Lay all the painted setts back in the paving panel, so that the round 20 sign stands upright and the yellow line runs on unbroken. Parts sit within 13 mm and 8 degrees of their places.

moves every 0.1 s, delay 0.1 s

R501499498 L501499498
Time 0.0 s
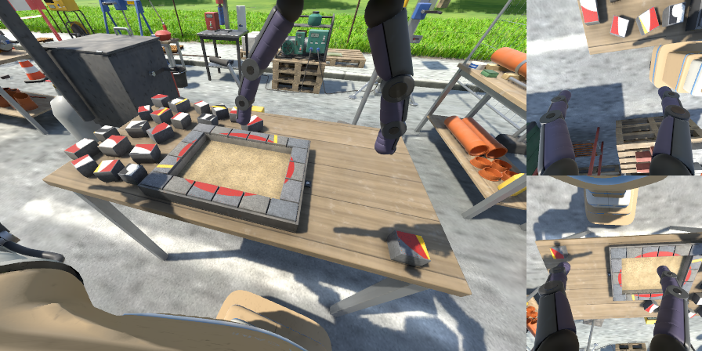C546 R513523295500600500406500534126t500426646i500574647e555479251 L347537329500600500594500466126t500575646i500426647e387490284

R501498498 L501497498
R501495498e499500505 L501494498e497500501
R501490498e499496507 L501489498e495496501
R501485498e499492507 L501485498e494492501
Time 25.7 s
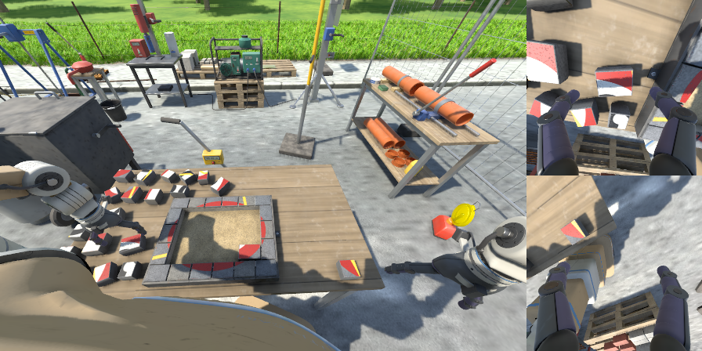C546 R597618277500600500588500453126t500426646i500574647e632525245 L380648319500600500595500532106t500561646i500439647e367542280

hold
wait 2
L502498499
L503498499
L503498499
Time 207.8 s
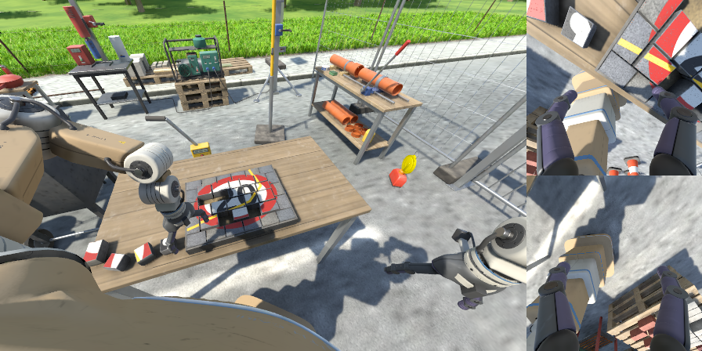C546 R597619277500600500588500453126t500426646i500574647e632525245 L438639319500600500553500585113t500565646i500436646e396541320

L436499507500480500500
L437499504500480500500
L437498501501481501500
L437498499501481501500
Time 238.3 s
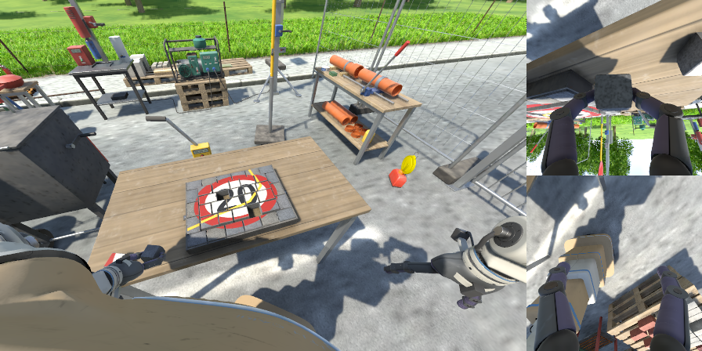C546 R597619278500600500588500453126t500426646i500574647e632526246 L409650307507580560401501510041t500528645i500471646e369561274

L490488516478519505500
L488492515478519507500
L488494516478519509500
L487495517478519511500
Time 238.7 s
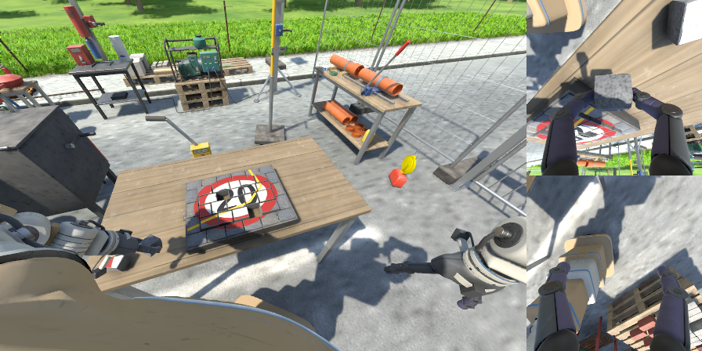C546 R597619277500600500588500453126t500426646i500574647e632526245 L406647313512595528408500538041t500528645i500471646e370531289

L489496517480517512500
L490496517483515512500
L490497515485514511500e504570499
L494498509488511509500e512562506
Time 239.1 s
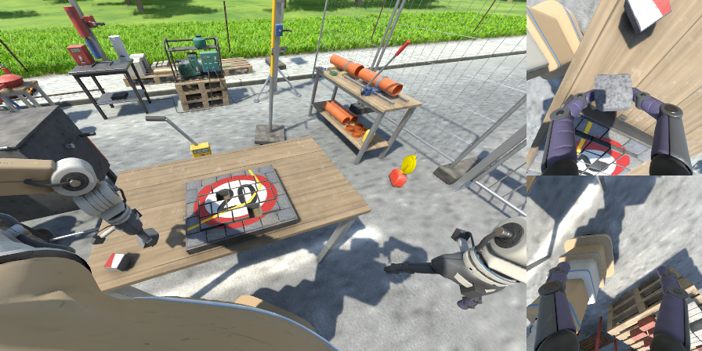C546 R597619277500600500588500453126t500426646i500574647e632526245 L401646319499600500420500560041t500528645i500471646e370539290

L499500506491509508500e517539517
L500501504493507507500e517514524
L500500505494507507500e517501527
L499500505493507507500e518497528
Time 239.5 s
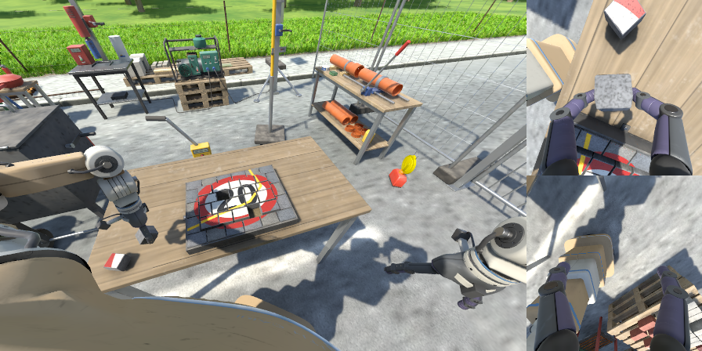C546 R597619277500600500588500453126t500426646i500574647e632526245 L399647322488598487429500570041t500528645i500471646e376555295

L497500506494507507500e519494528
L497502507492510509500e526495533
L496506509490514513500e539500540
L495508512489516517500e551503543
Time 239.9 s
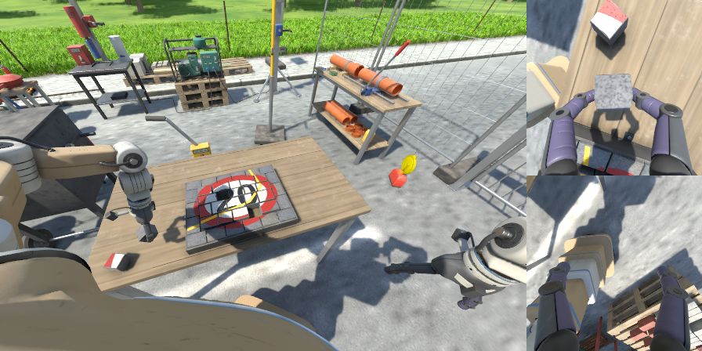C546 R597619277500600500588500453126t500426646i500574647e632525245 L398649325474594478439501579041t500528645i500471646e384553307

L495512513489519520500e563511541
L495517512489520522500e572524532
L497517508492518520500e566528519
L499515504495513514500e551524508
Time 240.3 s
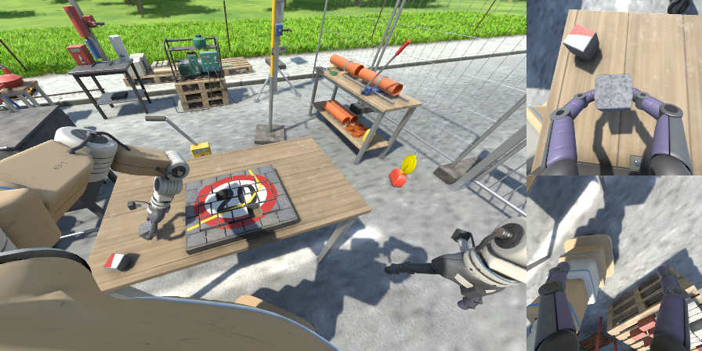C547 R597619277500600500588500453126t500426646i500574647e632526245 L394655330442578475462501592041t500528645i500471646e408558323

L500509501498507508500e532516503
hold
hold
L500499498
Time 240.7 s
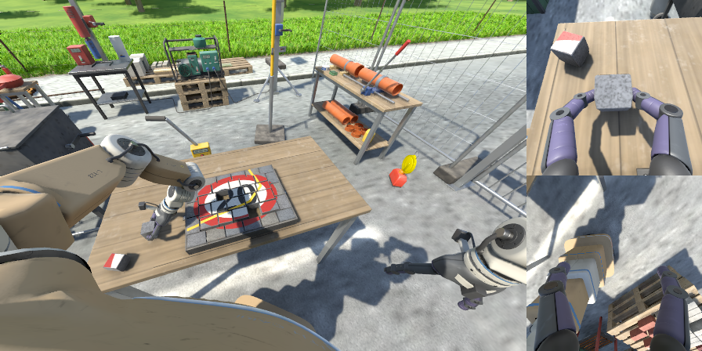C546 R596619277500600500588500453126t500426646i500574647e632525245 L393658332432571479470500595041t500528645i500471646e422565325

L500499498
L500501498
L500505498
L501507498
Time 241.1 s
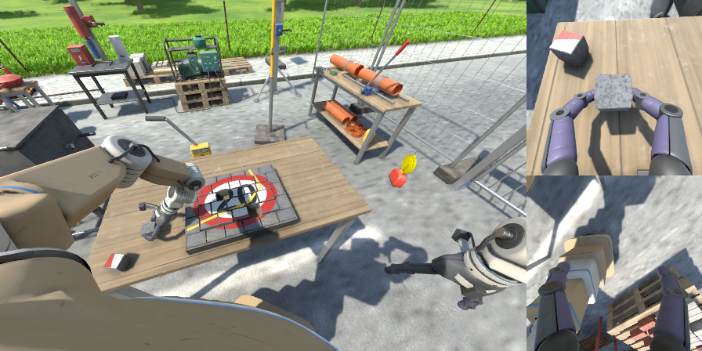C546 R596619277500600500588500453126t500426646i500574647e632525245 L393659332433571479470500595041t500528645i500471646e422565325

L501507499
L500506499500501500500
L500503499
L500501499
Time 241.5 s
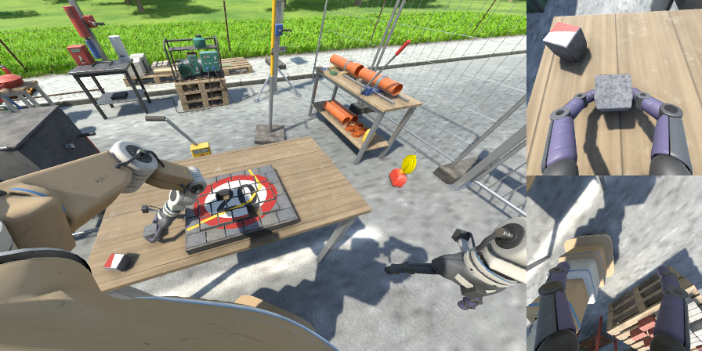C546 R596619277500600500588500453126t500426646i500574647e632525245 L393663332432571479471500596041t500528645i500471646e424569324

hold
hold
hold
Lt500480493i500531489
Lt500495499i500508499
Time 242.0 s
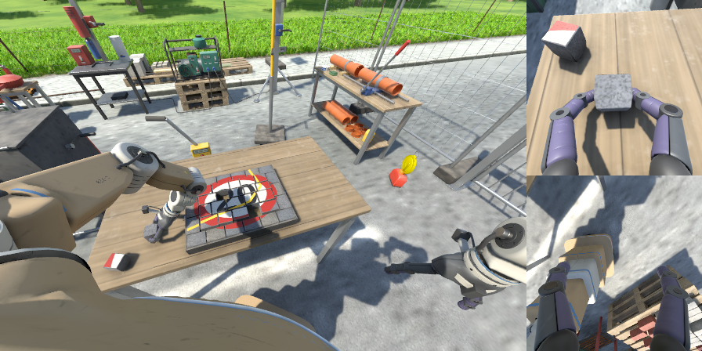C546 R596619277500600500588500453126t500426646i500574647e632526245 L393663332432571479471500596041t500528645i500470646e425569324

L499498499t500502500i500499500
Lt500504500i500497500
Lt500507500i500495500
Lt500515501i500486500
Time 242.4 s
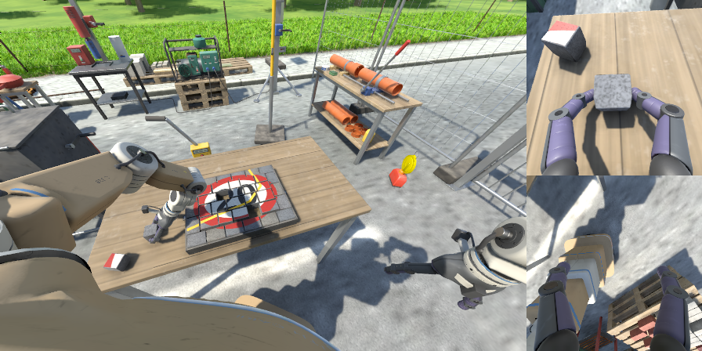C546 R596619277500600500588500453126t500426646i500574647e632526245 L393663332432571479471500596047t500531645i500467646e425569324

Lt500512501i500488500
Li500493500
hold
hold
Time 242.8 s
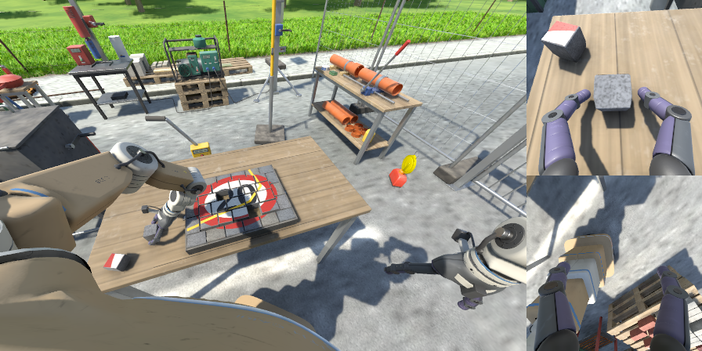C546 R596619277500600500588500453126t500426646i500574647e632525245 L393663332432571479471500596072t500544646i500456647e425569324

L500498498500500499500
L499497498502500495500
L498496499504500489500
L496494498505499482500
L495493497506499477500
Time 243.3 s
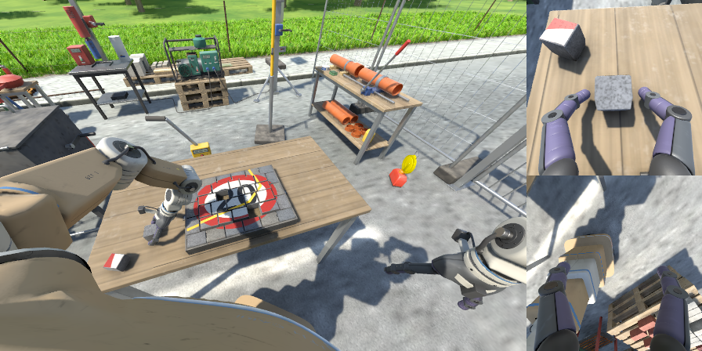C546 R596619277500600500588500453126t500426646i500574647e632525245 L393663332438576481471500596072t500544646i500456647e417564324

L495493497508500472500
L495493497510500468500
L494494497511499466500
L493495497511499466500
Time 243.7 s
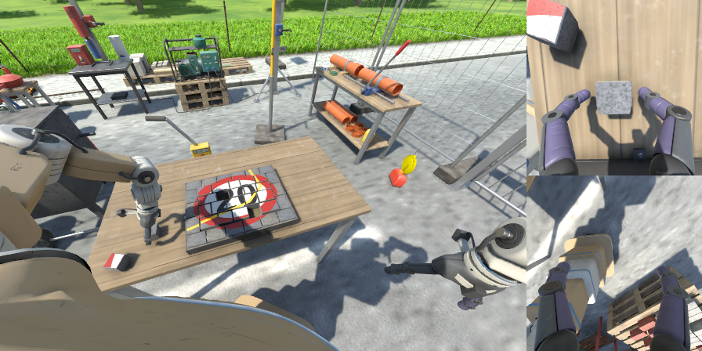C546 R597619277500600500588500453126t500426646i500574647e632526245 L392661331473596491470501596072t500544646i500456647e389551312

L493498498511500465500
L493500499511500466500
L493501499511500467500
L492502499511500469500
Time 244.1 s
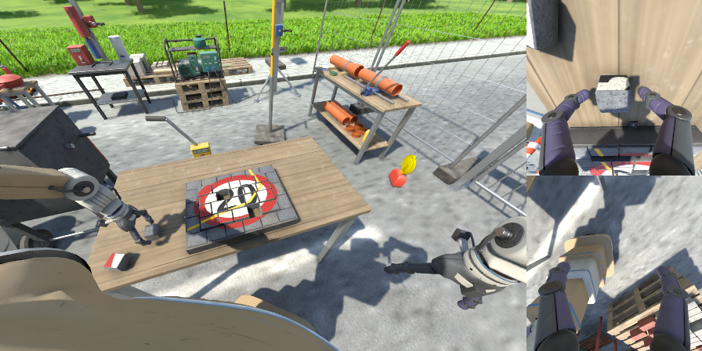C546 R597619278500600500588500453126t500426646i500574647e632526245 L391661331522597506470501595072t500544646i500456647e373546294

L494502498509501475500
L497501497507501482500
L499501497506501484500
L501502496505501486500
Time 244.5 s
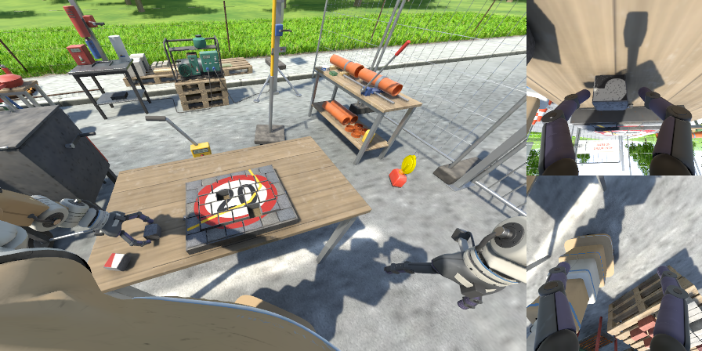C546 R597619277500600500588500453126t500426646i500574647e632526245 L389662332555582517470500595072t500544646i500456647e375555293

L500502493503501489500
L498501493502500493500
hold
hold
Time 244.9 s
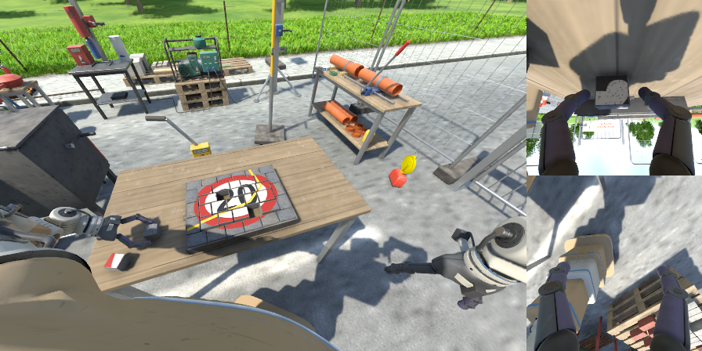C546 R597619277500600500588500453126t500426646i500574647e632526245 L389663331568571520471500596072t500544646i500456647e379573287

L501499499500499500500
hold
Lt500496500i500505500
L501499499t500488500i500512500
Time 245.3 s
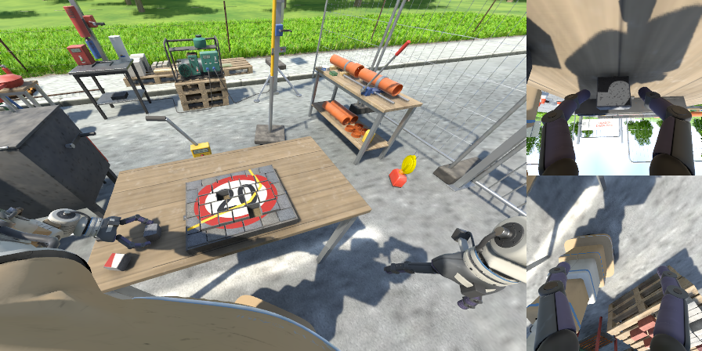C546 R597619278500600500588500453126t500426646i500574647e632526245 L389663331568570521470500595072t500544646i500456647e379573286

L502499498t500488500i500512500
L502499498t500488500i500512500
Lt500496499i500506499
Lt500487496i500519495
